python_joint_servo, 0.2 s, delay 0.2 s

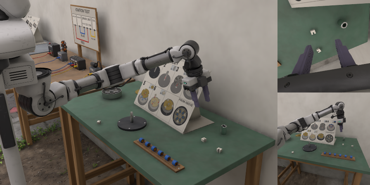R joints -20 89 67 77 -78 -98 34, 856 -191 170, 21 -14 -97, 98 5 21, 46. Torso joints 627. Base. Camera 104 -1110 676, 42 83 -37, 89 -46 -4
arm.servo_j([-0.356, 1.547, 1.165, 1.345, -1.360, -1.717, 0.599])
arm.gripper.move(0.046)
torso.move(0.627)
base.move(0.000, 0.000, 0.000)

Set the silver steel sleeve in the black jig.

arm.servo_j([-0.298, 1.594, 1.256, 1.240, -1.320, -1.673, 0.927])
torso.move(0.626)
